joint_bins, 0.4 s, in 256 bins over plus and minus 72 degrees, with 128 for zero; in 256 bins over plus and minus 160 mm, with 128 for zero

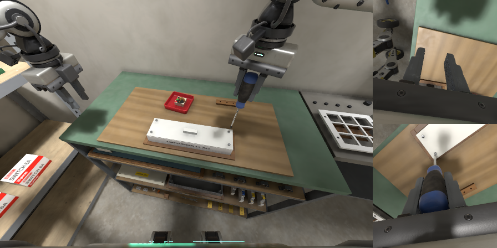R joints 112 42 -97 109 -72 92 100, 402 -152 229, 0 0 -100, 56 83 0, 29. L joints 113 63 -112 98 -80 87 112, 445 335 169, 0 0 -100, 98 -20 0, 32. Torso joints 461. Base. Head 0 50. Camera 117 0 449, 64 0 -77, 0 -100 0

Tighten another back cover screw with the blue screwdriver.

131 131 133 142 134 130 127 0 128 128 128 128 128 128 128 74 128 128 128 128 128 128
